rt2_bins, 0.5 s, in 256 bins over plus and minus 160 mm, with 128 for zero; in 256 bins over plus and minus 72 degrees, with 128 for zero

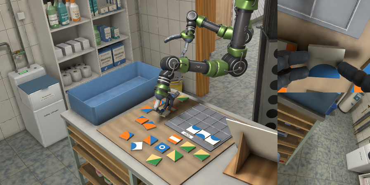R 446 -162 126, 73 46 -50, 68 -45 58, 126, tips 0 -75 146, 12 74 147, -12 74 147. L 461 454 36, 1 1 -100, 48 88 2, 36, tips 0 27 130, 12 -26 131, -12 -26 131. Base. Camera 306 1659 815, 19 -86 -48, -98 -16 -10

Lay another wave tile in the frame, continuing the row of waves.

0 128 128 128 128 128 128 0 128 128 128 128 128 128 128 128 128 80 165 137 129 128 206 213 128 128 127 128 128 128 128 128 128 128 128 128
